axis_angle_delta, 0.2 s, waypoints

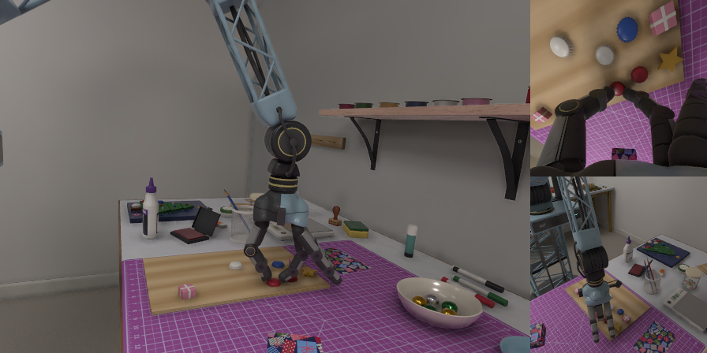R 685 -129 41, -1 0 -100, 86 -51 -1, 13, tips 0 -19 176, 30 120 161, 0 17 178, -30 123 159. Camera 329 -695 344, 48 86 -15, 88 -48 7

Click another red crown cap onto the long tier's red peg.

position: 0.0 0.0 0.0; gripper: 0.4; thumb: 0.0 0.5 0.0; index: 0.0 0.4 -0.4; middle: 0.0 -0.5 0.0; ring: 0.0 0.3 -0.3
